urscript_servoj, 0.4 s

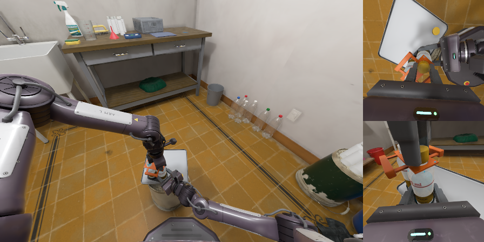R joints 17 25 -80 91 20 -15 -150, 424 112 462, 64 66 -39, 72 -70 0, 49. L joints 107 24 -130 108 -55 5 -74, 425 113 555, 0 0 -100, -90 -44 0, 30. Torso joints 434. Base. Camera 136 1 1149, 72 0 -69, 0 -100 0
servoj([0.3031, 0.4344, -1.3896, 1.5908, 0.3526, -0.2542, -2.6209]) # right
rq_move(141) # right
servoj([1.8591, 0.4256, -2.2611, 1.8861, -0.9554, 0.0814, -1.2887]) # left
rq_move(186) # left
set_torso([0.434])
set_base([0.000, 0.000, 0.0000])

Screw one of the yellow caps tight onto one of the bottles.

servoj([0.3038, 0.4342, -1.3907, 1.5911, 0.3536, -0.2539, -2.6242]) # right
rq_move(149) # right
servoj([1.8597, 0.4218, -2.2691, 1.8859, -0.9470, 0.0810, -2.1378]) # left
rq_move(206) # left
set_base([0.000, 0.000, -0.0001])
